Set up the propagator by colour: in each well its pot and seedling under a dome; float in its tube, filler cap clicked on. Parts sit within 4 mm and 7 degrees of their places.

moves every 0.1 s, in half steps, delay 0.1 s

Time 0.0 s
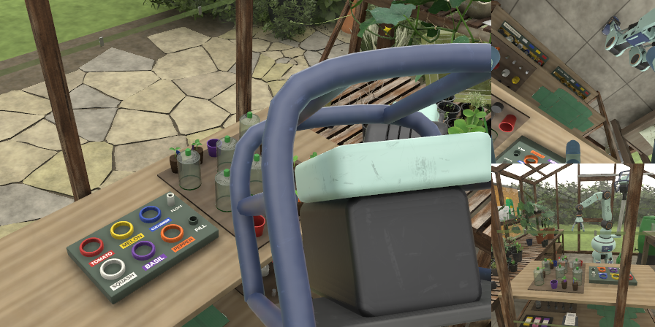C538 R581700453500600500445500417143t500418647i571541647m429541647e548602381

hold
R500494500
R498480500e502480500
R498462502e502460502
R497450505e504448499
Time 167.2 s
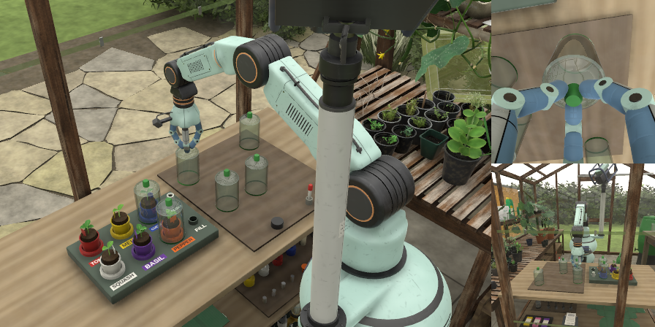C538 R456731574500600500493500600014t500486646i513508646m488508646e508634515

R471428458
R464428447
R459428442
R458428440
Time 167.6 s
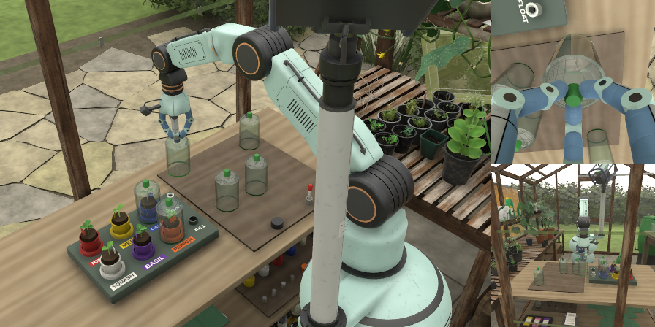C538 R449715564500600500493500600014t500486646i513508646m488508646e508625508

R458428440
R459428442t500507497m509493495
R459430442t500509496i491495495m511492494
R458432440i489494494m512492493
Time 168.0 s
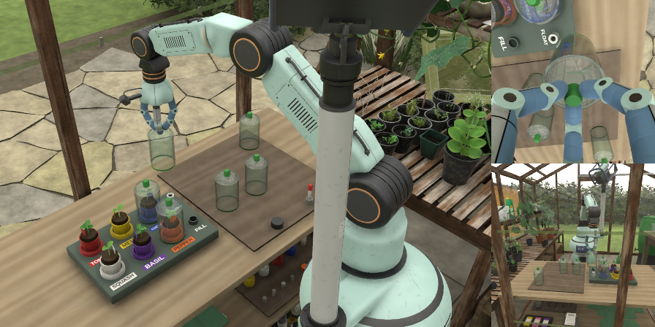C538 R440699551500600500493500600014t500486646i513508645m488507646e506618499

R456448434t500510495
R450466425
R445488419
R443506420
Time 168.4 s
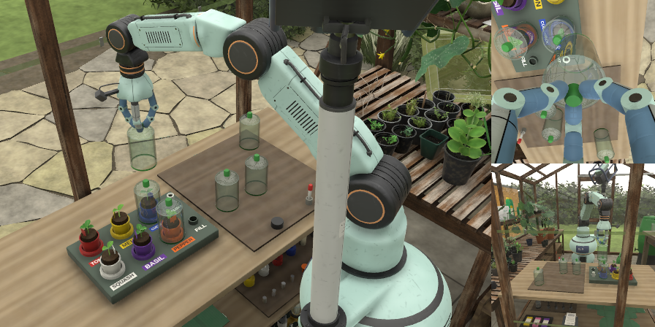C538 R429689535500600500493500600013t500486646i513508645m488507646e503616491

R446522425t500506497i493496496m508494495
R453532430
R463536443
R471536458t500507497i493496497
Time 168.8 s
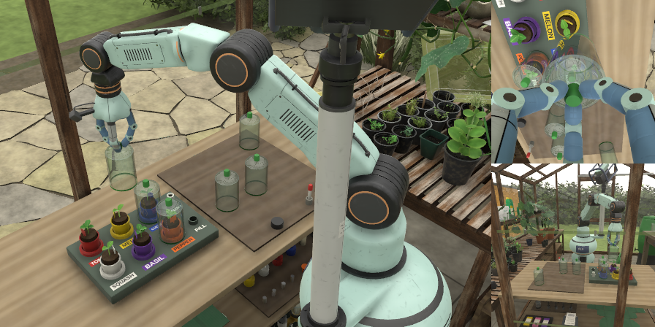C538 R418695519500600500493500600014t500486646i513508645m488507646e497619485

R479532469
R484522476
R492512487
hold
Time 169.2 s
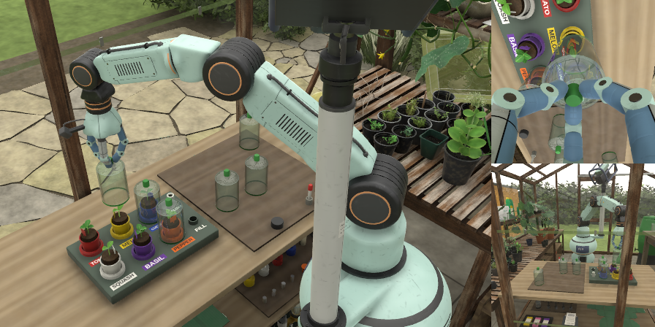C538 R414701513500600500493500600014t500486646i513508646m488507646e493622482

hold
R502512498498500500500
R503526495
R504540497
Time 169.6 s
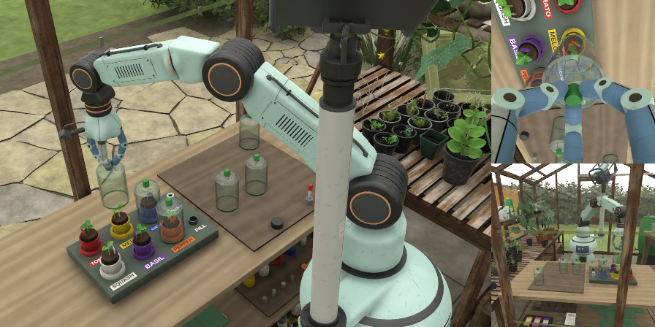C538 R414703512500600499493501600014t500486646i513508646m488507646e493622482

R502548500
R500556500
R500562500
R500564500
